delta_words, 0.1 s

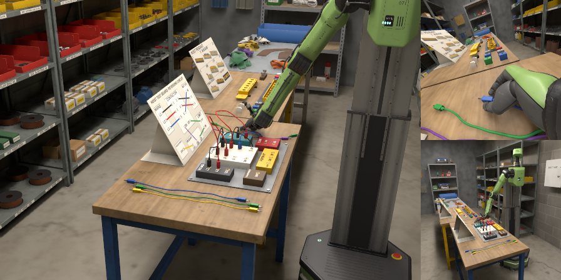R 174 863 2159, -62 64 46, 59 0 81, 11, tips 16 29 125, 15 65 126, 6 43 74, -10 40 66. Base. Camera 1676, 0 40 92, 100 -1 0

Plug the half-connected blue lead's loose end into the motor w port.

R down 1 tipaway 0 close 7t498505500i500494500m500500500r500500500
